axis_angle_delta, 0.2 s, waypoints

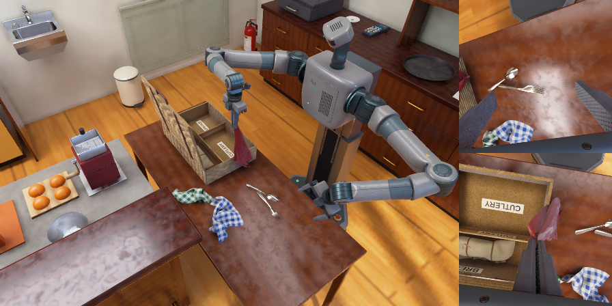R 518 -177 296, 0 0 -100, -1 100 0, 2. L 486 338 193, -3 -50 -86, 5 86 -51, 127. Base. Camera 1254 864 1403, -39 -58 -71, -82 57 -1

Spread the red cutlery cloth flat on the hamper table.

right position: -0.2 1.0 3.9; rotation: -0.17 0.95 -0.24 0.2; gripper: 0.0
left position: 0.7 -1.9 0.3; rotation: -0.96 0.01 0.28 7.2; gripper: 12.2
base: 0.0 0.0 0.0
